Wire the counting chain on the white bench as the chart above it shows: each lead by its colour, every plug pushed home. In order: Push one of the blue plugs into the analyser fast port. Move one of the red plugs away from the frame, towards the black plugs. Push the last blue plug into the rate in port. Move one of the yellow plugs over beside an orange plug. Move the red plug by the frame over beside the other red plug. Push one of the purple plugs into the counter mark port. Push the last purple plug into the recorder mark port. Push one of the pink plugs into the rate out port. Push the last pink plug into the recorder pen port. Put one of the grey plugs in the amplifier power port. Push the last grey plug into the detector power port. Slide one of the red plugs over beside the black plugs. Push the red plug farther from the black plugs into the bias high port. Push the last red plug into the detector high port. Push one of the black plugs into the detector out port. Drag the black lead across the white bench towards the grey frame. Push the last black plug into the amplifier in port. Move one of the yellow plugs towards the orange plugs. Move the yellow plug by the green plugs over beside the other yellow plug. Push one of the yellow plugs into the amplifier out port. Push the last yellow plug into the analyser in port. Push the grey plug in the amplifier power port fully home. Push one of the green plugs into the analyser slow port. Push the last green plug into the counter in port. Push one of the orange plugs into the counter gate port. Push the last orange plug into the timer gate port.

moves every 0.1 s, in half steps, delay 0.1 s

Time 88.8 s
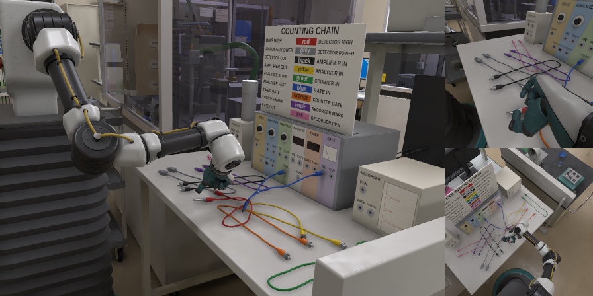C515 R489604518451585521539500592016t517525606i517569607m506544575r490541567l478539559e431555456

B494491527
B490485542
B486481554
B484477564
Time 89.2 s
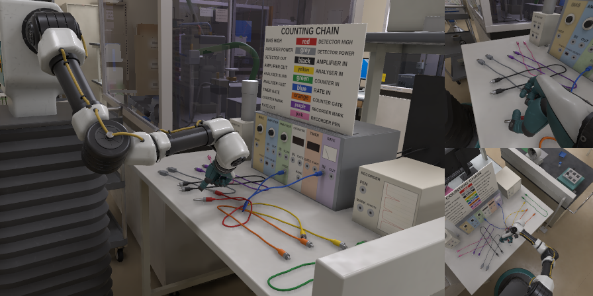C515 R490604524449585516530500595016t517525606i517569607m506544575r490541567l478539559e437555456

B484475570
B483474572
B484475569
B485477564
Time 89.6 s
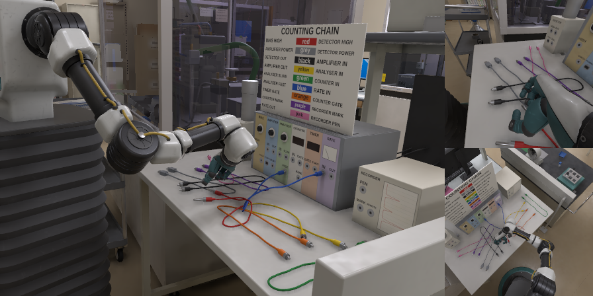C515 R490604536447585506510500599016t517525606i517569607m506544575r490541567l478539559e451555459

B488482553
B490486540
B494492524
hold
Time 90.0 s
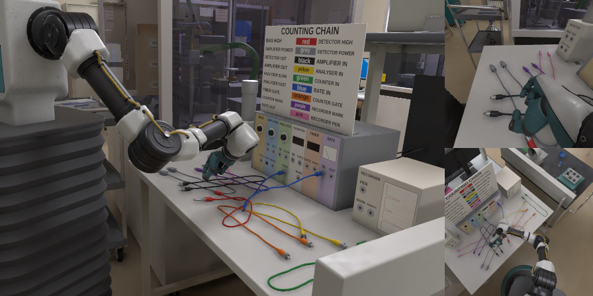C515 R488604544447585498496500600016t517525606i517569607m506544575r490541567l478539559e462555463

hold
hold
hold
hold
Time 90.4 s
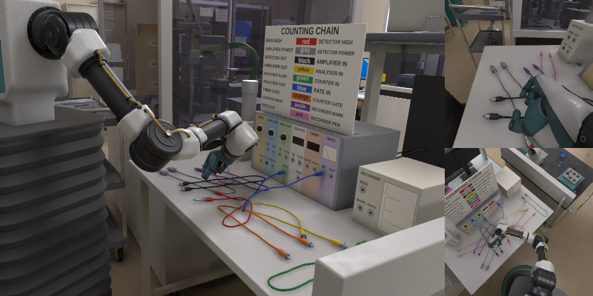C515 R488604545447585498495500600016t517525606i517569607m506544575r490541567l478539559e463555464

hold
hold
hold
R497490511498504499500
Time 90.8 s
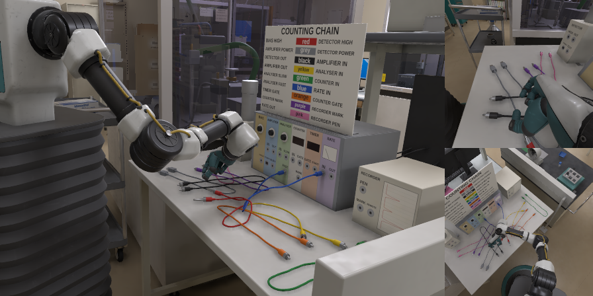C515 R488604545447585498495500600016t517525606i517569607m506544575r490541567l478539559e463555464

R498482521498512499500
R498472536497522497500
R497466549494530495500
R496466564496540495500
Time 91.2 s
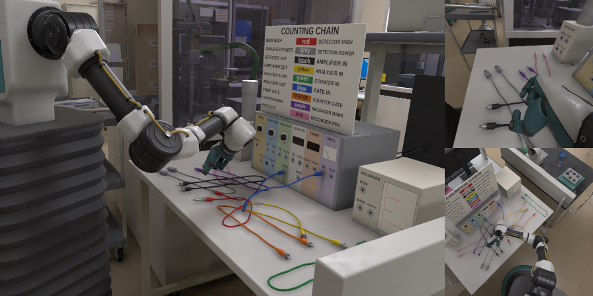C515 R488600550448585501506502600016t517525606i517569607m506544575r490541567l478539559e463556464

R493474577499550498500
R490496580504554501500
R490516580506554500500
R490532572504548501500
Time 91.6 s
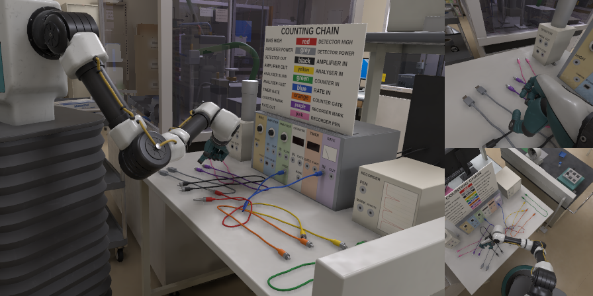C515 R487597566452586519539501592016t517525606i517569607m506544575r490541567l478539559e456563469

R487534562504542501500
R488528545502530499500
R490520530500520500500
hold
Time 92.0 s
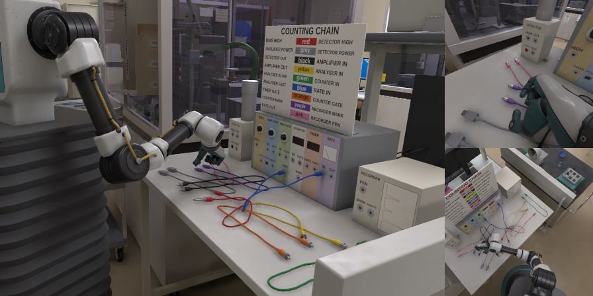C515 R486603578458585532561500579016t517525606i517569607m506544575r490541567l478539559e441573481

R497502505500504500500
hold
hold
hold
R494504508
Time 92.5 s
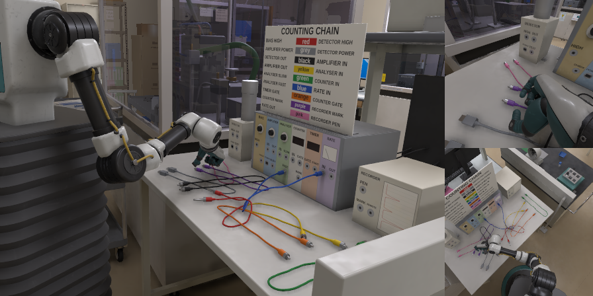C515 R486604579459585534563500577016t517525606i517569607m506544575r490541567l478539559e438574483

R492514515499500498500
R486524525
R486530529
R488532524
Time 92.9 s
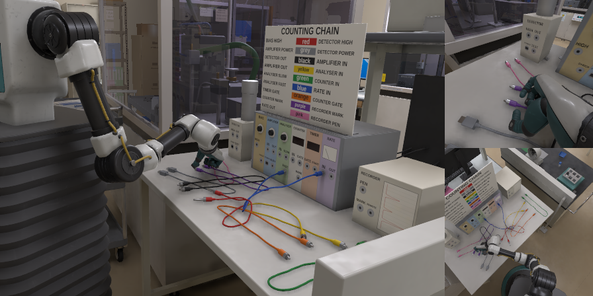C515 R484607581459585533563500577016t517525606i517569607m506544575r490541567l478539559e435575487

R492530515
R495522506
R498514501
R498506499
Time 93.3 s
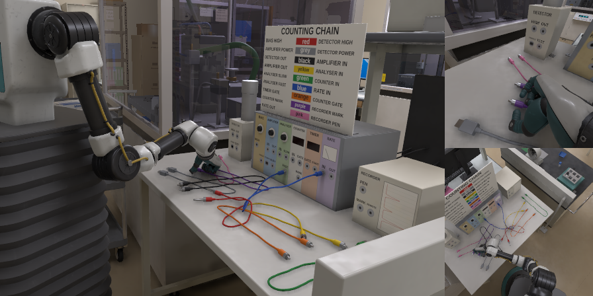C515 R483614585459585533563500577016t517525606i517569607m506544575r490541567l478539559e433576491

R498504499500502500500l501500500
hold
Rt500504500i500495500
hold
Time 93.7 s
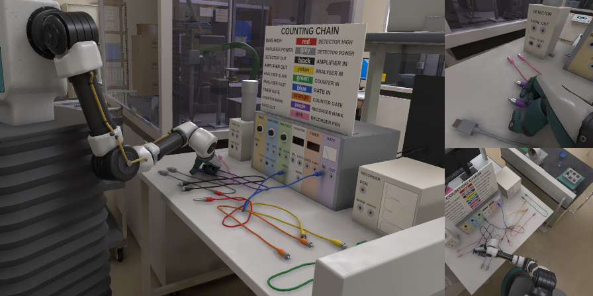C515 R483614585460585534564499577016t517525606i517569607m506544575r490541567l479539559e432576491

Ri501495500
Rt500503500i501495500
Ri501495500
Rt500502500i500495500
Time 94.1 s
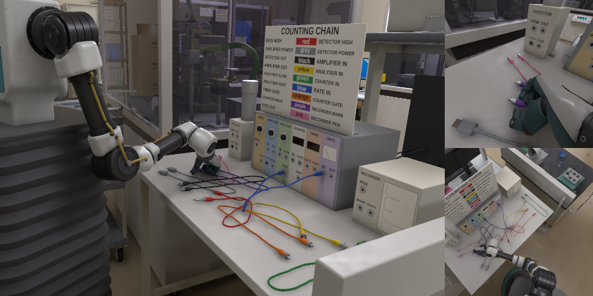C515 R483614585461585534564499577009t518529606i518563608m506544574r490541567l479539559e432576491

Rt500503500i500495500
Rt500503500i500495500
Rt500504500i500501500
Rt500503499i501496498m500500499r500500499
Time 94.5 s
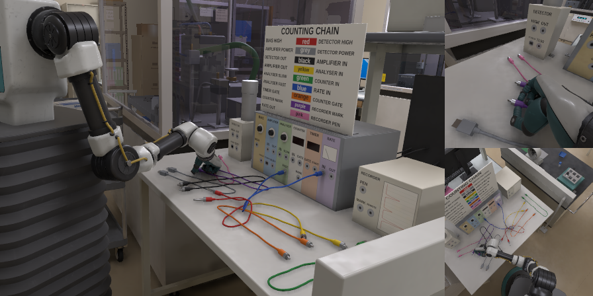C515 R483614585461585534564499577004t518532606i518558608m506544574r490541567l479539559e432576491

Rt501509496i502490495m500500497r500500497l500500498
Rt501514492i503484491
Rt502516492i503484491m500500497r500500497l500500497
R496502499t502516492m500500497r500500497
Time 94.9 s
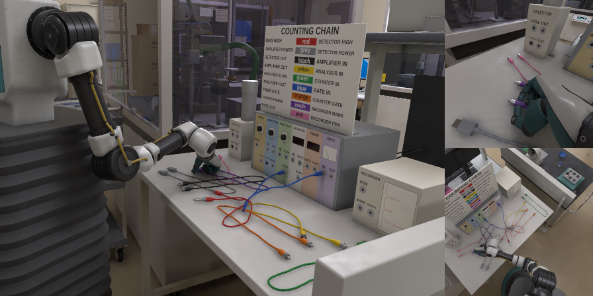C515 R483614585461585534564499577002t518533606i519556607m506544572r490541565l479539558e432576491

Rm500500497r500500497l501501498
Rt502516491i503484490m500500497r500500497l501501498
Rm500500497r500500497l500501498
hold
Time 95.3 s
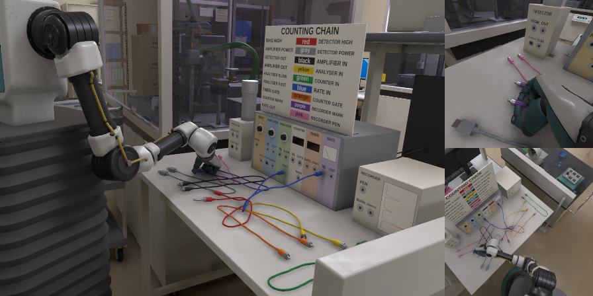C515 R483614585460585534564499577001t518534606i519556608m506544568r490540562l479540555e432576491

Rt502516491m500500497r500501497l500500498
hold
Rm500500497r500501497l500501498
hold
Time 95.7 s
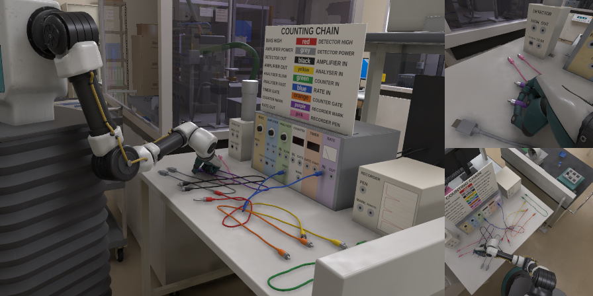C515 R483614585460585534564499577001t518534606i519556608m506544565r490541558l479540553e432576491

hold
R496496499m500501499r500501499l500501499
R498488499t502515492i503485491
R499470498r500501499
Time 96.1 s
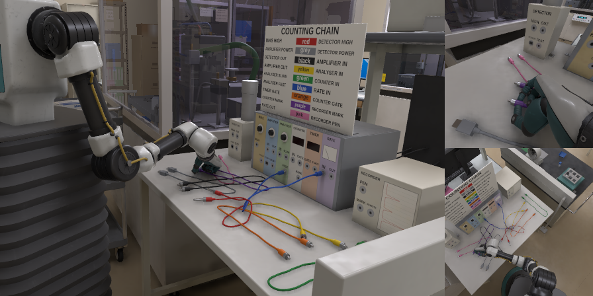C515 R483614585460585534564499577001t518534606i519556608m506544563r490542557l478542551e432576491

R503448497t501510495i502489494r499501499
R507426494t500506497i501493496
R510410493500502500500i501493497
R520404490499508504500
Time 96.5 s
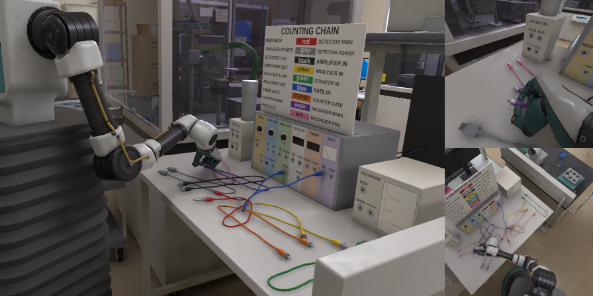C515 R484606584460585534564500577002t518534606i518557608m506545562r490543556l478542551e434575490

R533410484496518507500
R550424477495532510500t501507497i502491495
R561438472493544512500t501506498i502492496
R564458463494552514500t501507497i502491495
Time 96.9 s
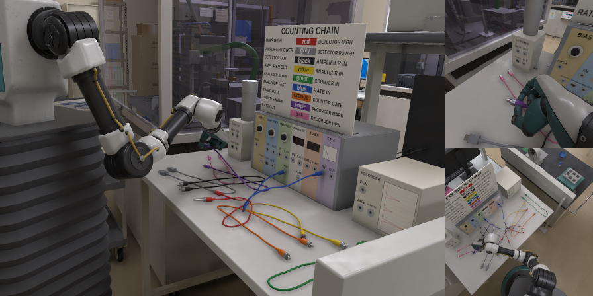C515 R491588581461584537573504568002t517534606i518557609m506545562r489543556l478542551e443572487

R564474456494556516500i501492496
R560488449494558516500t501506497i501493496
R559494445494560514500
R555498440493560512500
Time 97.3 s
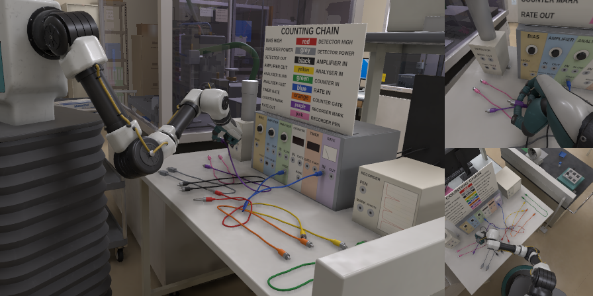C515 R505582573468582548592515535002t518533607i519557609m506545562r489543556l478542551e450569482

R557496440495560510500t501508496i501491495
R557496438496560509500t501509495i501490494
R555498438498560509500t501510495i501489494
R555504440500562506500t501509496i502491495
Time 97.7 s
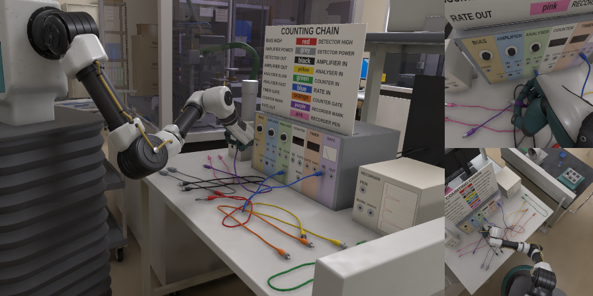C515 R517582561483582555597524494002t518534606i518557609m506545562r489543556l478542551e453566475

R557512444502562506500t501510495i502489494
R560526447504560507500t501509496i502491495
R567538449506562507500t501507496i502492495
R576552453509560508500t501506497i502493496
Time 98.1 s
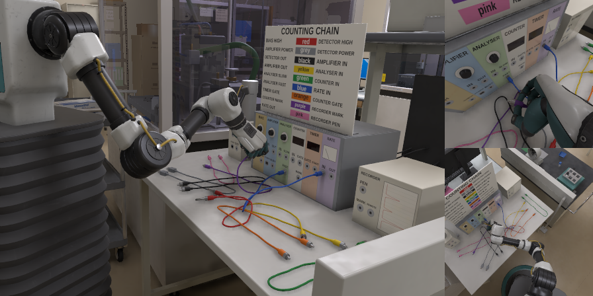C515 R530585549504580560584529455002t518534606i518556609m506545562r489543556l478542551e456564473

R580560460509558508500t501507496i502492495
R575558466509550508500t501509496i501490495
R563550473509542508500t501510495i501489494
R545536483506530507500t501511494i501488493
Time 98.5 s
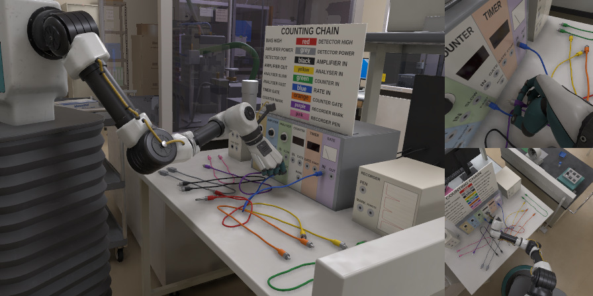C515 R547597540523578559558537428002t518534606i520557609m506545562r489543556l478542551e459563479

R529522492504520505500t501513494i502487492
R513508496501510502500t501513493
Rt501510495i498490494
Rt501506497i498493496
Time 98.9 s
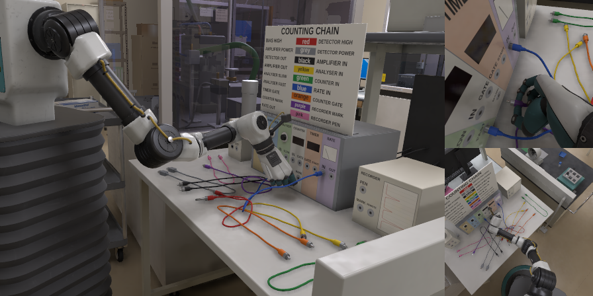C515 R555603537529577557545542421002t517534607i522556609m506545562r489543556l478542551e461561485

R498496499500500500500t502506497
hold
R498496501
hold
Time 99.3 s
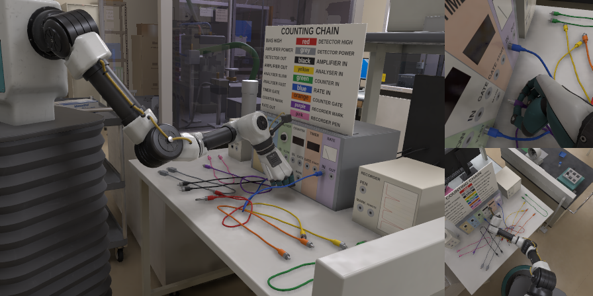C515 R555603537529577557544542421002t519533607i518557609m506545562r489543556l478542551e461561485

hold
hold
R509502502501498502500
R519506507499496502500
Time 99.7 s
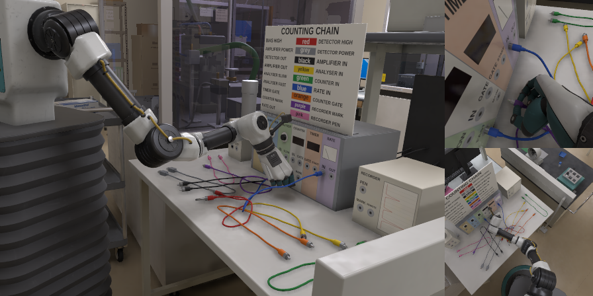C515 R555603537529577557544542421002t519533607i518557609m506545562r489543556l478542551e461561485

R521504508499496502500
R515500510
R510496507
R506494505
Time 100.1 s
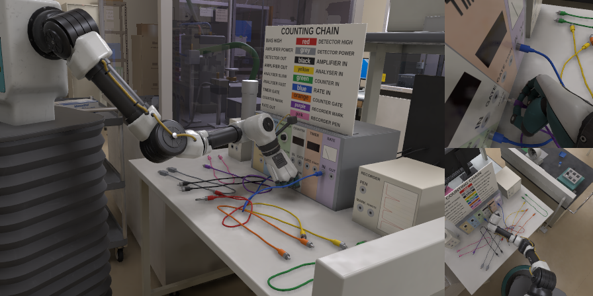C515 R559604539526578557546542422002t519533607i518557609m506545562r489543556l478542551e464559490

R505494503
R505496503
R503496503
R503494503
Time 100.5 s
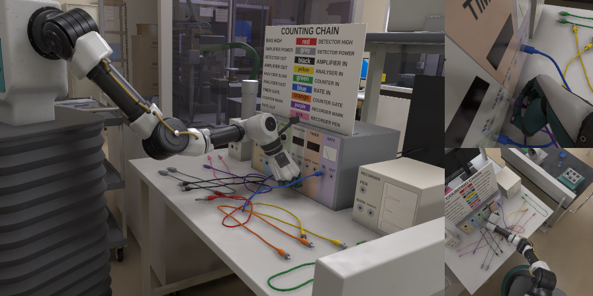C515 R560604540526578557545542422002t519533607i518557609m506545562r489543556l478542551e465558492

R505492503t500508496i502492495
R506492505t500509496i502491495
Rt501510495i502489494
Rt502511494i502488493
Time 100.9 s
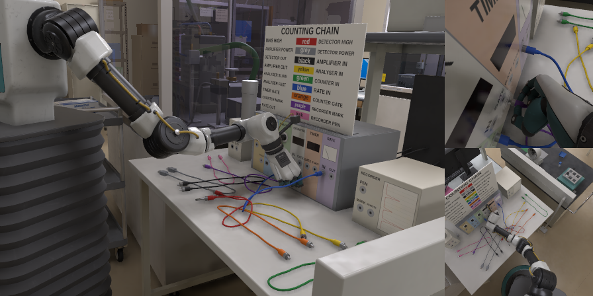C515 R561604540526578557545542422002t517534606i519557608m506545562r489543556l478542551e465558493

Rt502512494i503487493
Rt502513493i503487492
hold
hold
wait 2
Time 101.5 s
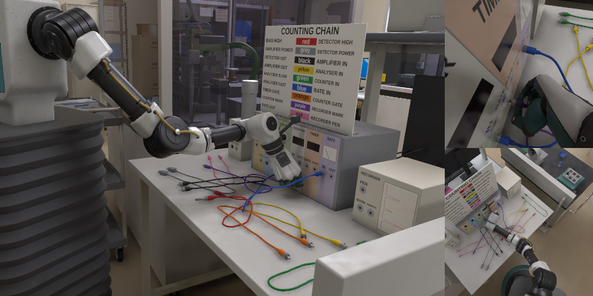C515 R561604540526578557545542421002t517534606i518557608m506545562r489543556l478542551e465558494

R504494505t502515492i503485490
R506494507t503520488i504480486
R507492510t504521488i505480486
R507492510i504479485
R510490512
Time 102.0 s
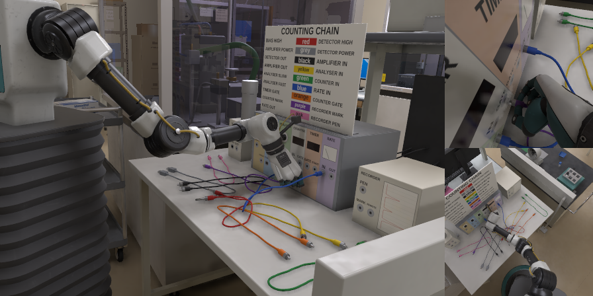C515 R562604540526578557545542421001t517534606i519557608m506545562r489543556l478542551e465557495

R510490514
R512490513
R513490515
R513490515
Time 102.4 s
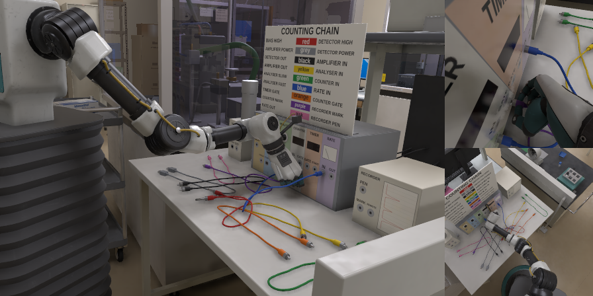C515 R562604541526578557545542421001t516534606i519557608m506545562r489543556l478542551e466557496

R511490516
hold
hold
R504492505
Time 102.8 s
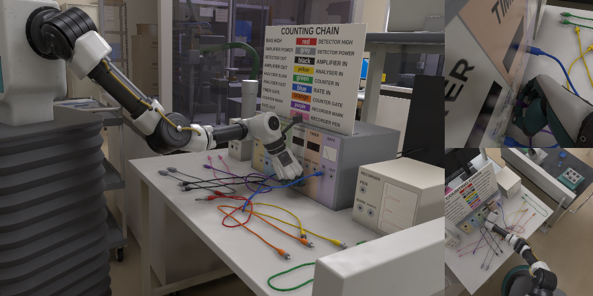C515 R563604541526578557545542421001t516535606i518557608m506545562r489543556l478542551e466556497

R496496499500500500500t503516491i503484490
R495496497t501506497i501494497
Rt499499500i499501500
Rt499496501i499503500
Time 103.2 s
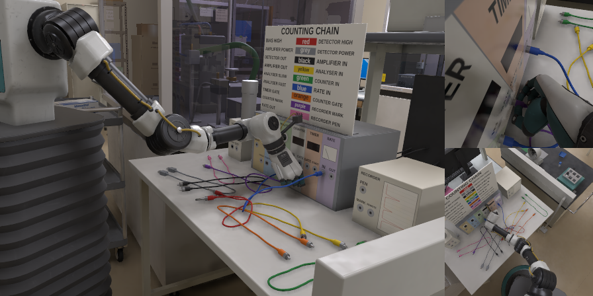C515 R563604541526578557544542421002t517534606i519557608m506545562r489543556l478542551e466557496

Rt499495501i499505500
Rt500492501i499509499m500499505r500498504l501498503
Rt501496500m500499506r500499504l501497504
Rt501499499i499504499m500500506r500498507l500499504
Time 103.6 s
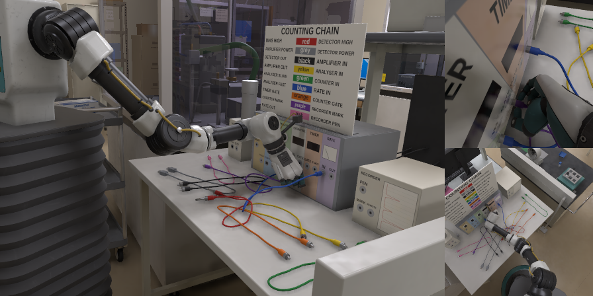C515 R563604541526578557545542421010t516528607i518563608m506545564r489542557l478542551e466557496

Rm500500506l500499502
Ri500499500m500500505r500500504l500500502
Rm500499504r500500502
Rr500500502l500500502
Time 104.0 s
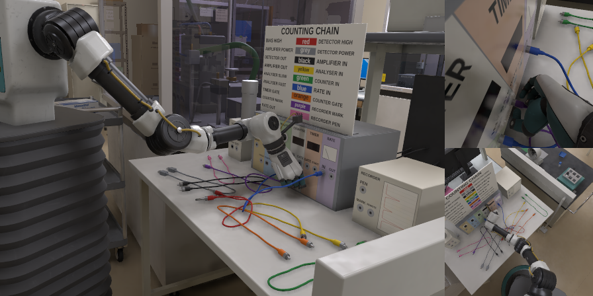C515 R562604541526578557545542421013t517527606i517567607m506544572r490540563l478540556e466557496

hold
Rm500500501r500500502l501500502
hold
hold
Rl500499501
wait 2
R495492497
R492488494
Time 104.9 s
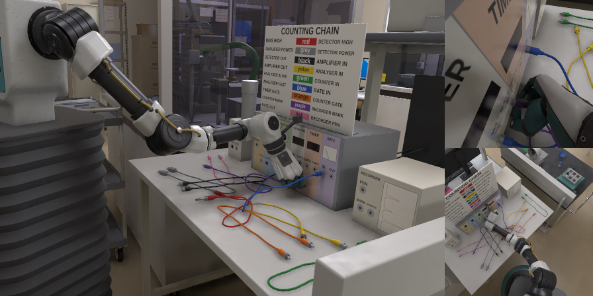C515 R562604541526578557545542421012t517527606i517566608m506543574r490540566l478539559e466557496

R487482485
R483476476t500499500i500501500
R472466467
R459456466499496498500t500498500i500502500
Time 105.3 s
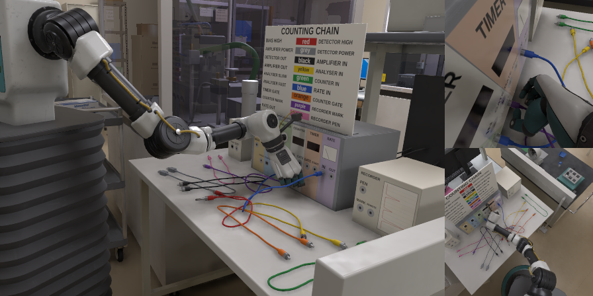C515 R561601538526578556544542421012t517527606i517566608m506543574r490540566l478539559e465558491

R444448479496486499500
R432446495492474500500
R422446517488460501500
R416454535488450501500
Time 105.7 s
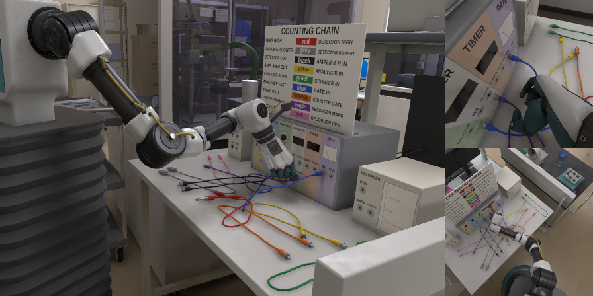C515 R550592534522580556551539424015t517526606i517568608m506543574r490540566l478539559e464558476

R419468551488444501500
R427480557492442502500
R434490565497440503500
R439494570500440500500
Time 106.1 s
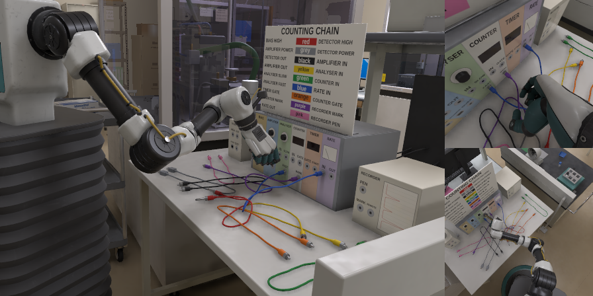C515 R534586542501584554576535445015t517526606i517568608m506543574r490540566l478539559e461560473

R442496573504440499500
R444496573505438496500
R447496568507440494500
R448498565507442490500
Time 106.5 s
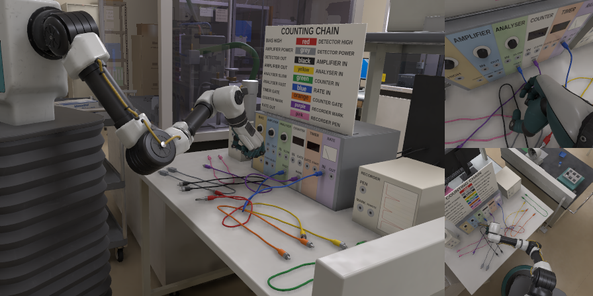C515 R521586556479584551592534481015t517526606i517568608m506543574r490540566l478539559e457564478

R448504563509442487500
R451512560511442486500
R453526561513442486500
R453538561512442484500
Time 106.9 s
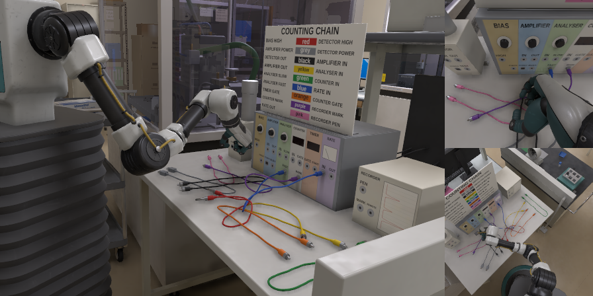C515 R511587569466583544594527522015t517526606i517568608m506543574r490540566l478539559e453567484

R451546562514444483500
R447552561515446481500
R449548552515454481500
R450542544514460483500
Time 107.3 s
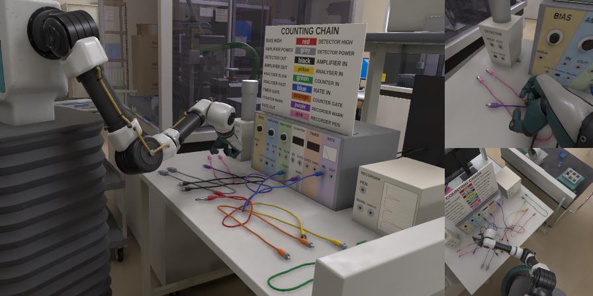C515 R501597581460584537580513559015t517526606i517568608m506543574r490540566l478539559e447570492

R463528530511472488500
R475518520508482491500
R486506508505492494500
R494500502
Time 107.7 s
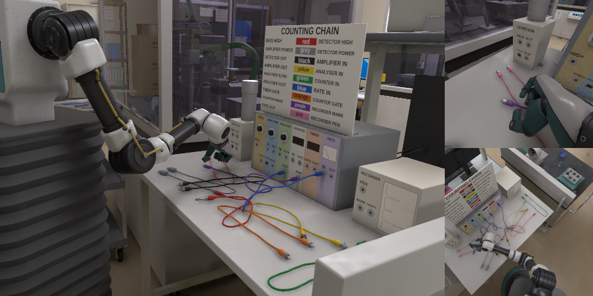C515 R494604588459585534566501575015t517526606i517568608m506543574r490540566l478539559e442572495

hold
hold
hold
R493504506
R488514516
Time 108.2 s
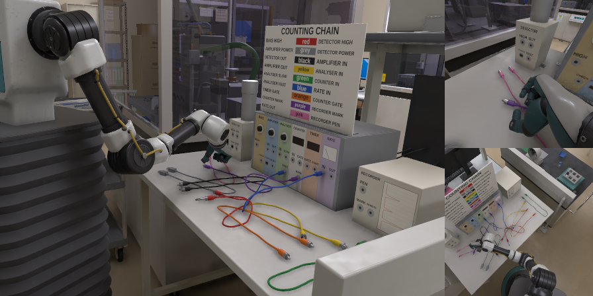C515 R493604589460585535565500576015t517526606i517568608m506543574r490540566l478539559e441572495

R482524524
R481530528500502500500
R483532522
R489530514
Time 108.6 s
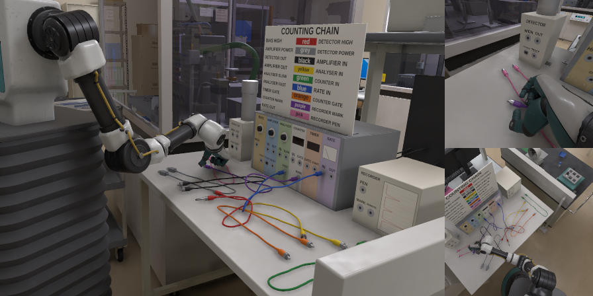C515 R490610593460585535566500576015t517526606i517568608m506543574r490540566l478539559e438573500

R495522504
R496514501
R498506499
R498506499498500501500
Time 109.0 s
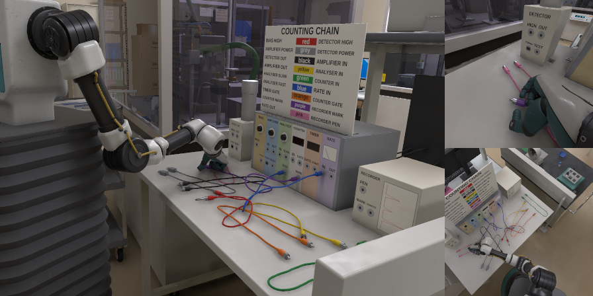C515 R490614595460585535566499575015t517526606i517568607m506543574r490540566l478539559e437573502

hold
Rt501505500i500496501
hold
R496504499i500496500
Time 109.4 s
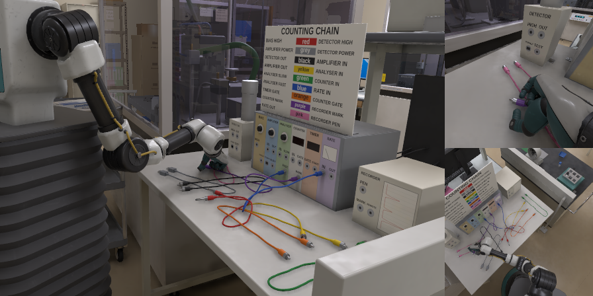C515 R490614595460585535566499575012t517528606i518567608m506543574r490540566l478539559e437573502

Rt500502500i501495500
Ri501495500
Rt500502500i501495500
Rt500502500i500494499
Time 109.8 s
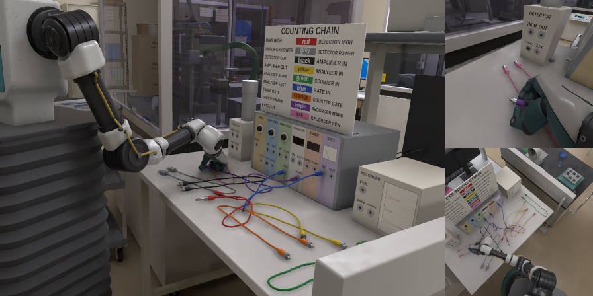C515 R490614595461585535566500575007t518531606i518562608m507543574r490540566l478539559e437573502

Rt500503500i499499499
Rt500503500
Rt500503500
Rt500501499i501496499
